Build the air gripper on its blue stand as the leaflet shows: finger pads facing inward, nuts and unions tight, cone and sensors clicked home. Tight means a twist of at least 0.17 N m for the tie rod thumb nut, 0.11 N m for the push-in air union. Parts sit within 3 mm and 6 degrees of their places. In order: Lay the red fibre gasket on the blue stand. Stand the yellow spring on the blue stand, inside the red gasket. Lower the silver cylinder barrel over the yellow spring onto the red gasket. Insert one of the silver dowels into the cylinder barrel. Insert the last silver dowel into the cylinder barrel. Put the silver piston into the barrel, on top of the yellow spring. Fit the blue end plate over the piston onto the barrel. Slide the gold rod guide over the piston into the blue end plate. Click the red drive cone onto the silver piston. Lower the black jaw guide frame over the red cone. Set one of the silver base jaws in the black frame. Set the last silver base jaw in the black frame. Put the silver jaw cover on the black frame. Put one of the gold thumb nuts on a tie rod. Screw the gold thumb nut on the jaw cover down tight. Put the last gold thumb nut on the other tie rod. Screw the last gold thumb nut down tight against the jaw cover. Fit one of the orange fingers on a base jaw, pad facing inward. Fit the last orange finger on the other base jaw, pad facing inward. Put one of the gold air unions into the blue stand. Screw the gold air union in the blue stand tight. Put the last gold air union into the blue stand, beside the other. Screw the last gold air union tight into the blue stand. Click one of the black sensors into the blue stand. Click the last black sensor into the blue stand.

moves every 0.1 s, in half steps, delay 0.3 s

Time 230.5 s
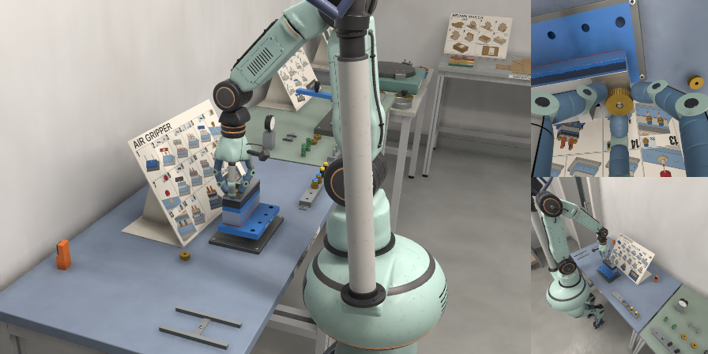C524 R486656573500600501412501452025t500479646i517510647m483510647e544536544

Rt500508496i490494494m511494494
Rt500510495i487493492m515492492
hold
Rm513493493
R500498500498502500500
R500498500498504500500
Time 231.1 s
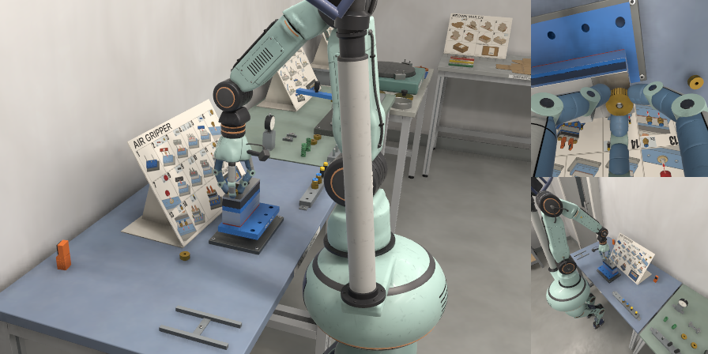C524 R486656573500600501412501452019t500482646i515508646m485509646e544536544

R500500500500510500500
R500500500502516500500
R500498500500524500500
R500498500500530500500
R500500500500534500500
R500498500500536500500i486497493m511490494
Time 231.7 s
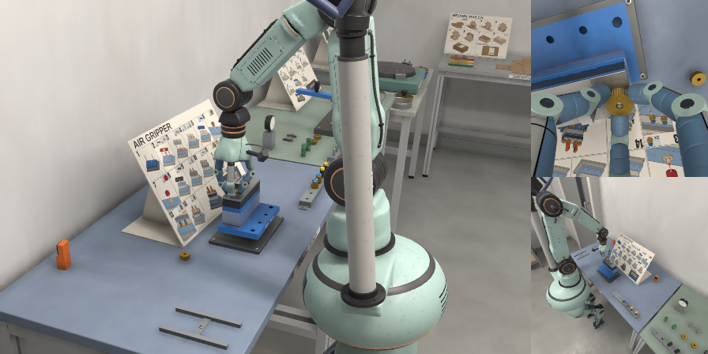C524 R486656573500600500409500459019t500482646i515508646m485509646e544536544

R500498500500536500500
R500500500500536500500t500509496i484498493m511488493
R500498500500536500500t500510495i482498492m513487492
R500498500500532500500t500512494i480497490m514485490
R500500500500526500500i479497490m515484490
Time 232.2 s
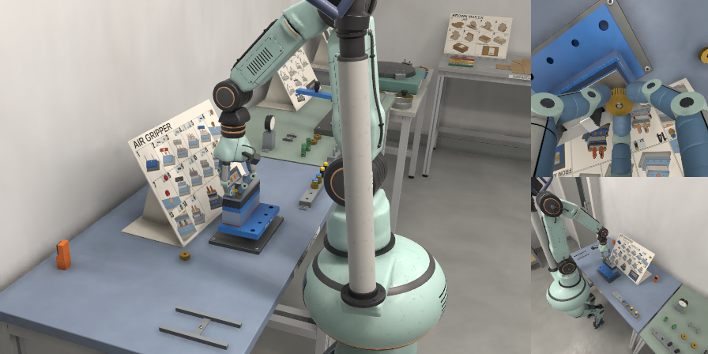C524 R486656572500600500401500489018t500483646i516506646m486511646e544536544

R500498500500518500500t500512494m515484489
Ri479498490
hold
hold
Ri478499490m515483489
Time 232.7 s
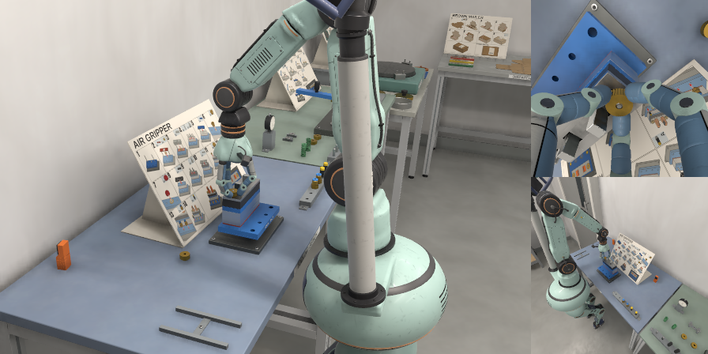C524 R486656572500600500401500515018t500483645i515505646m486510646e544536544

hold
hold
hold
R502496502500490500500t500506497i490498495m508492495
R502496502500478500500t500501500i500499500m501500500
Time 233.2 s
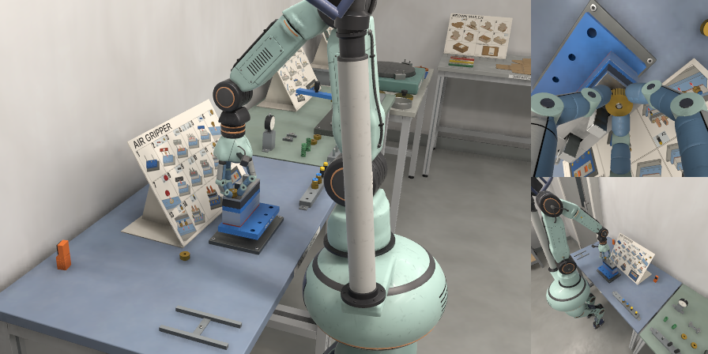C524 R486656572500600500401500516018t500483645i515506646m486510646e544536544

R500498502500476500500t500498500i502501500m498501500
R500498502500476500500t500497500i502501500m498501500
R500498500500476500500
R500500500500472500500
R500500500500458500500
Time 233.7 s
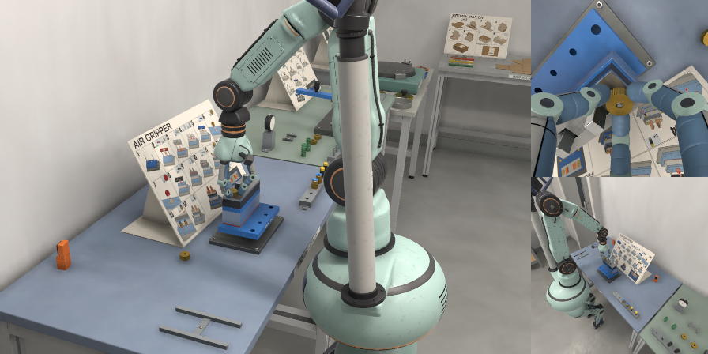C524 R486656572500600500400500503021t500482646i517507646m484511647e544536544

R502500500500448500500i501501500m499500500
R500500500500452500500
R500500500500462500500t500503501i495500500m503497500
R500500500500478500500i495500500
Rt500504500i498501500m504497500
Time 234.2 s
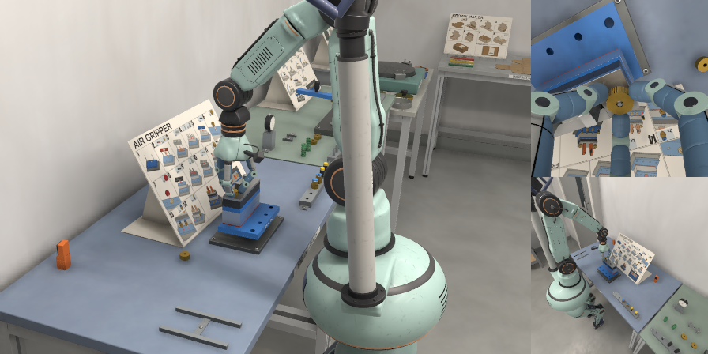C524 R486655573500600500405500469025t500480646i518508646m483511646e544536544

Rt500501500i499500500m501499500
Rt500506497i492495496m508495496
Rt500510495i486492492m514492492
Rt500510495i485492492m514491492
R500500500500502500500
R500500500500504500500i487492493m513492493
R500500500500510500500
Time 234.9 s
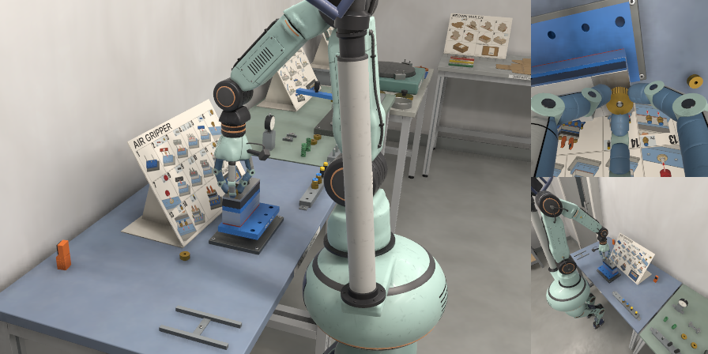C524 R486655573500600500412500452019t500483646i516509646m485510646e544536544

R500500500500516500500
R500500500500524500500
R500500500500530500500
R502500500500534500500t500510495i485494492m512490492
R502500498500538500500t500512494i482494491m514488491
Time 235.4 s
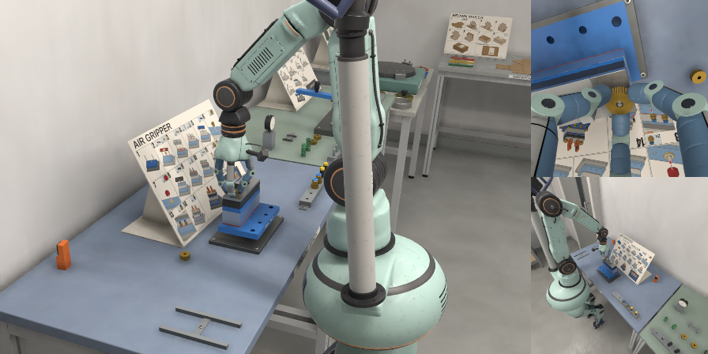C524 R486655573500600500408500461019t500483646i516508646m486510646e544536544

R502500498500538500500t500513494i480493490m515486490
R500500498500536500500t500514493i479493489m515485489
R500500498500536500500i478494489
R500500498500534500500m514484489
R500498498500526500500
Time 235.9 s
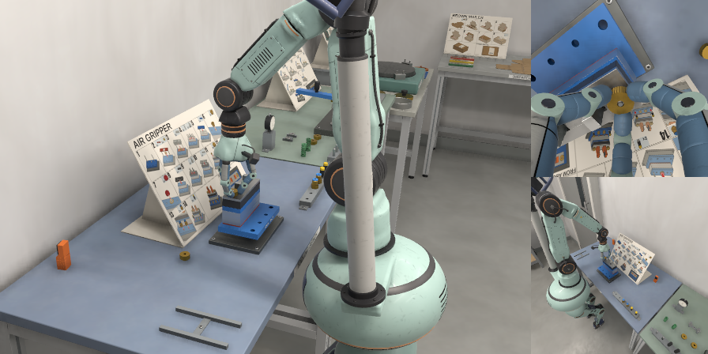C524 R486656573500600500400500492019t500484646i517506646m487512646e544536544

R500498498500518500500
Ri477496489m514483490
hold
hold
R500500500
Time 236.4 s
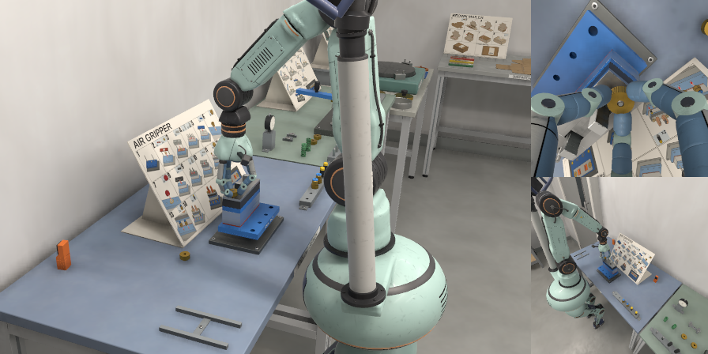C524 R486655573500600500401500516018t500484646i517506646m487511646e544536544

hold
Ri476497489m514488490
hold
R500500500500500500500
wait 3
R500500498500492500500t501509496i483497493m511492494
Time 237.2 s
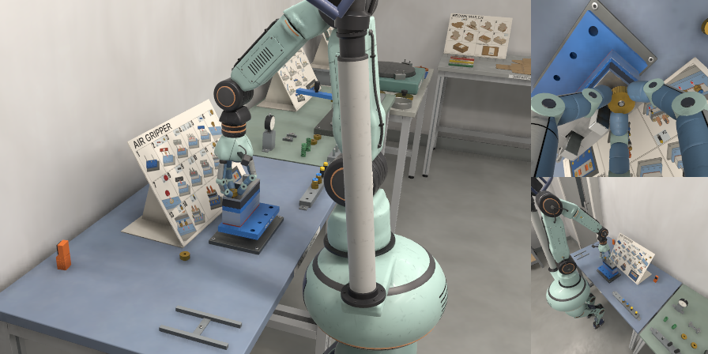C524 R486656573500600500401500515018t500484646i517507646m486508646e544536544

R498500498500480500500t500503499i495499499m503497499
R498500498500476500500t500499500i501500500m499501500
R500500498500476500500t500497500i503501500m498502500
R500500498500476500500m498502499
R500500498500472500500i502501500
R500500500500458500500t500499500
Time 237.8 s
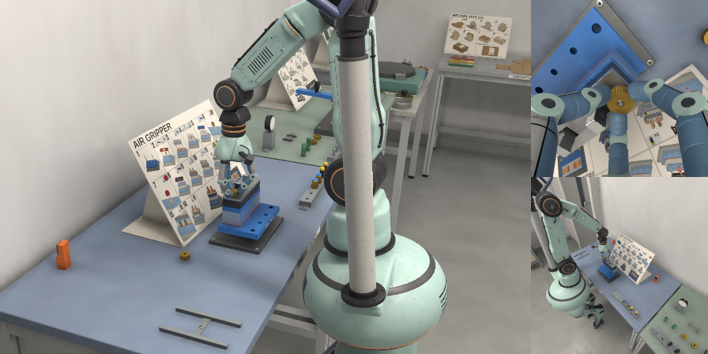C524 R486655573500600500400500503020t500483646i518507647m484508646e544536544

R500500500500448500500
R500500500500452500500
R500500500500460500500t500504501i494500500m502499501
R500500500500476500500
Rt500502500i494499500m503499501
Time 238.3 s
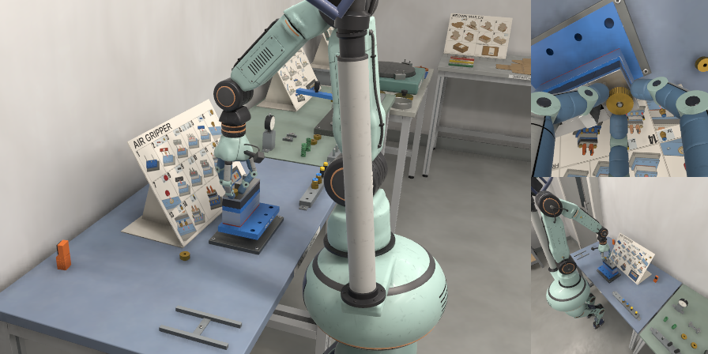C524 R486655573500600500405500469026t500480646i520509647m482510645e544536544

Rt500499499i495498499m500501500
Rt500507497i493496496m507497497
Rt500513494i487492492m514492492
Rt500513495
R500500500500502500500i487493493
R498500500500506500500
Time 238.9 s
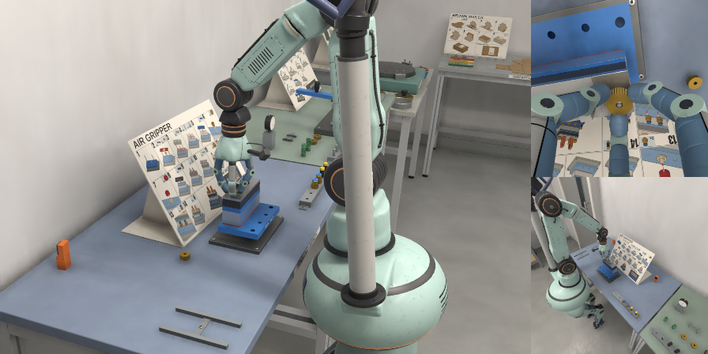C524 R486655572500600500412500452020t500483646i515508647m484509646e545536544

R498500500500512500500
R498500500500516500500t500512494i486493492m514491492
R500500500500524500500t500514493i483492491m516490491
R500500500500530500500t500515493i482492490m516489490
R500500500500534500500t500515493i481492489m516487490
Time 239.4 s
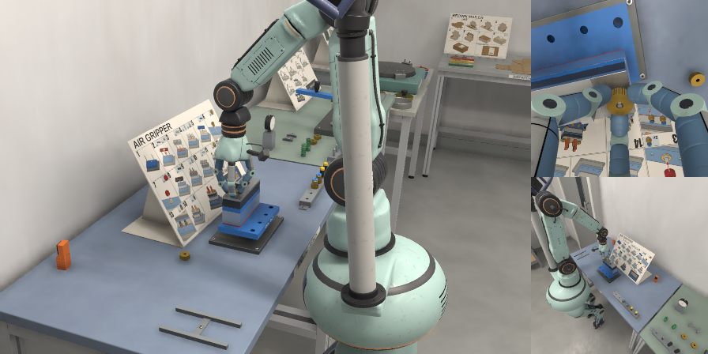C524 R486655572500600500409500458018t500484646i515507646m484509646e544536544

R500498500500536500500i480493489
R500498500500536500500i479495489m515485490
R500500500500538500500m514484490
R498500500500536500500i477497489m513482490
R498498500500532500500i477499489m512481490
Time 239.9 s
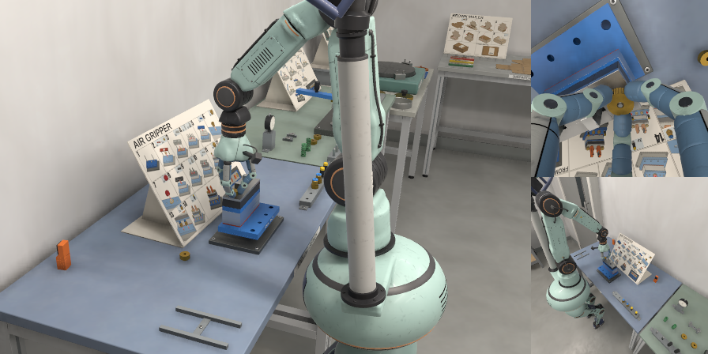C524 R486656573500600500401500486018t500484646i516504646m487512645e544536544

R500498500500526500500
R500500500500518500500i476500489m511480490
R500500500500510500500
Ri476502489m511478489
hold
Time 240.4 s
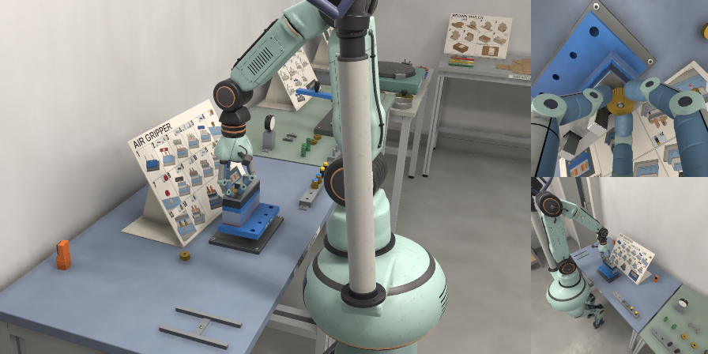C524 R486656572500600500401500514018t500485646i517504646m487513645e544536544

Ri475503489m510477489
hold
hold
R500498502500490500500t500507497i488499495m508490495
R500498502500478500500t500499500i500499500m501500500
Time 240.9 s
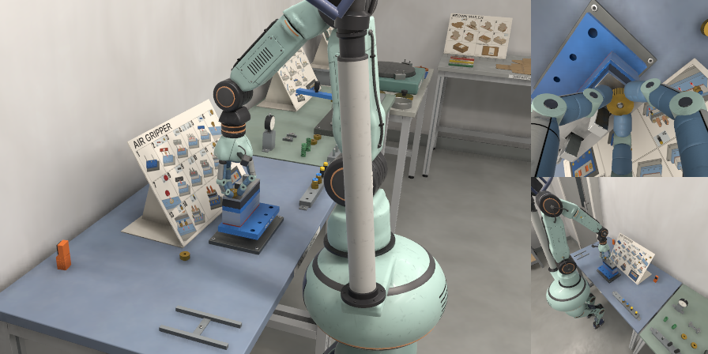C524 R486656572500600500401500516018t500484646i516505646m486512646e544536544

R500500502500476502500t500498500i502501500m499501500
R500500500500478502500t500496500i503502500m497502500
R500500500500484500500t500493500i505505500m493503500
R500500500500490500500t500493500i504506500m493502500
Rt500496500m496499500
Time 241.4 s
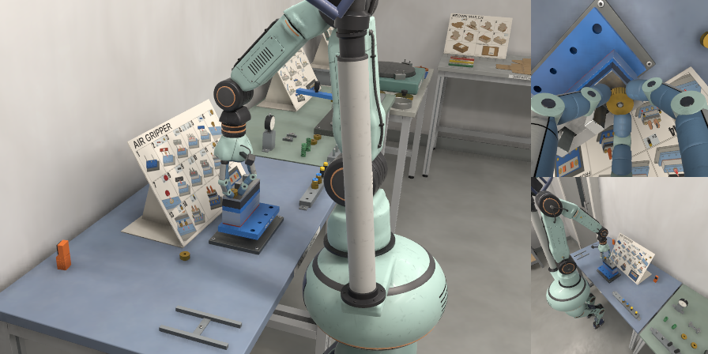C524 R486655573500600500400500501022t500482647i518505646m485512646e544536544

R500500500500498500500i501503500
hold
hold
Rm500500501
hold
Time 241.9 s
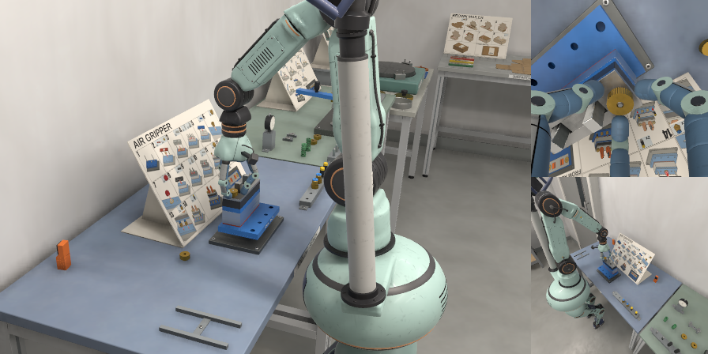C524 R486655573500600500400500494034t500475647i522512646m478513646e545536544

R500502500
Ri499500500
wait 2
R500486500
R500474500t500497500i502502500m498501500
R500466500
R498466498500502500500
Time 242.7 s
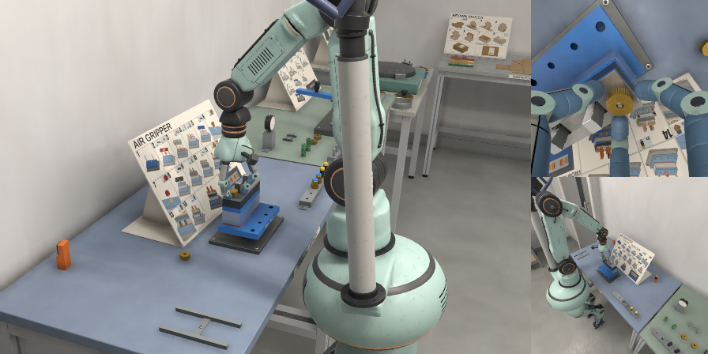C524 R486656573500600500400500494034t500475647i521512646m478513647e544536544

R491474493500506500500
R485490487500514498500
R468514474500530498500
R453538461500544500500
R447554453500552500500
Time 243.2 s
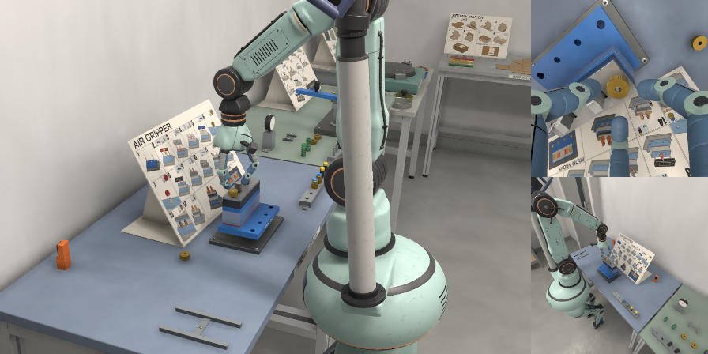C524 R485648572499600500400499496039t500472647i523514646m477514647e549535542

R443564450500556500500
R443568450500554502500
R443570450500554502500
R445572452500554502500
R449572455500550502500
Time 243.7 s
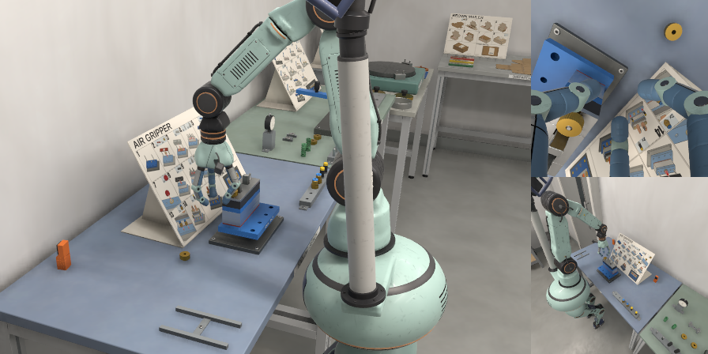C524 R473658562501600501406501535039t500472647i523514646m476514647e535538546

R460566465498540502500
R472556476498526502500
R487538489500514502500
R496522496
R500510500
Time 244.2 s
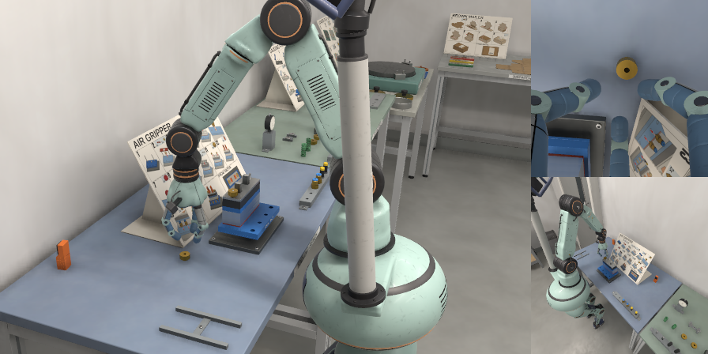C524 R459677549501600501432500573039t500472647i523514646m476514647e512546547

hold
hold
hold
R500512498
R500522498498500502500
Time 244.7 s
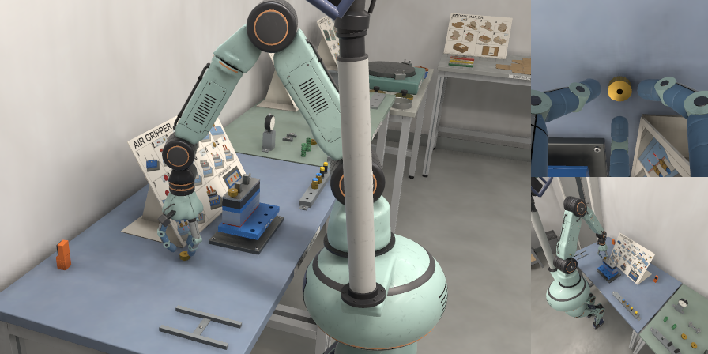C524 R458682548500600501436500577039t500472647i523514646m476514647e507549547

R500526498
R498524500500500500500
R500516500
hold
hold
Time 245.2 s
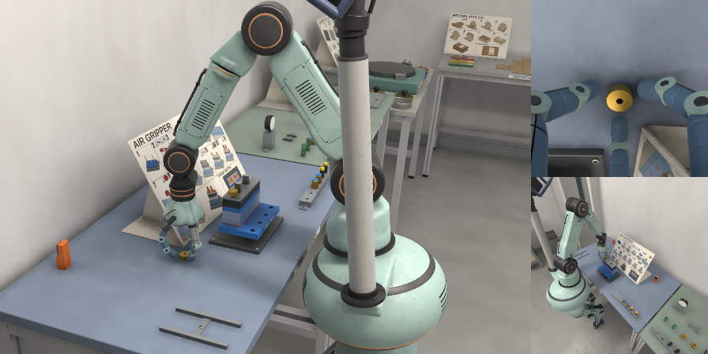C524 R457687548500600500436500577039t500472647i523514646m476514647e505551547

Rt500505500i496497500m505497500
hold
Rt500505500m505497500
Rt500505500i496498500m505497499
Rt500505500i496498500m505497499
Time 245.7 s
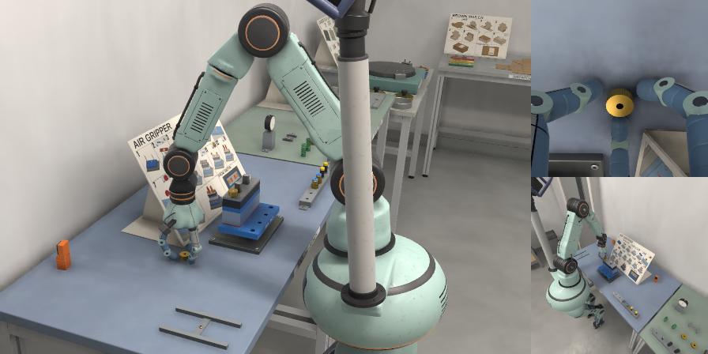C524 R457688548500600500436500577034t500475647i522513646m478513647e503552547

Rt500505500i496498500m505497500
Rt500505500i496498500m504497500
Rt500501499i499499499m501499499
Rt500505497i493496496m507496496
Rt500510495i488493493m512493493
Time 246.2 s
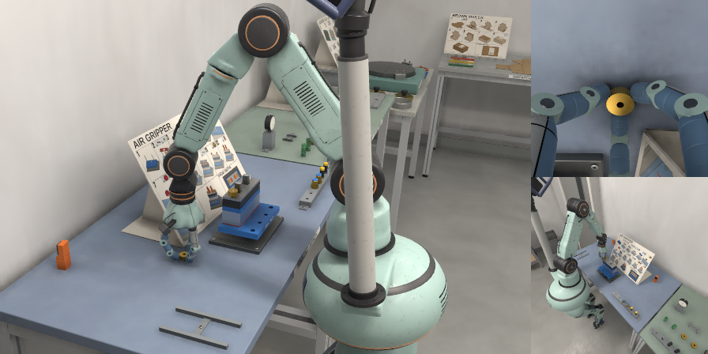C524 R457688548500600500436500577021t500482647i517510647m485509647e503552547

Ri487493493m513493493
Rt500508497i490494496m510494495
hold
Rm510495495
Ri490494495
